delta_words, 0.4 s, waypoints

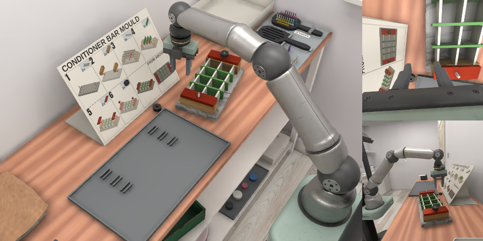R -4 935 1138, 0 100 0, 93 0 -37, 45. Camera 1062, 0 72 69, 100 0 0

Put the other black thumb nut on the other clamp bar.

R left 43 down 4 near 37 ccw 26
